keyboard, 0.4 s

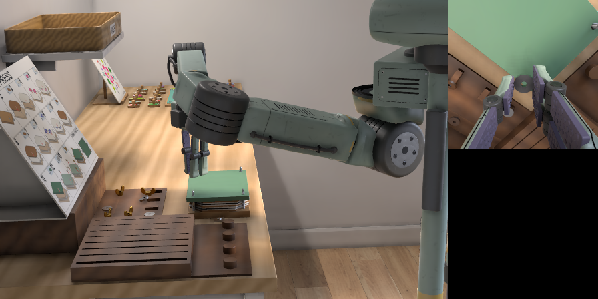R -86 483 1614, 0 100 0, 66 0 -76, 22. Base. Camera 587, -1 27 96, 100 3 0

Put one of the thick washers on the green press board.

> d81 r20 s21 x3
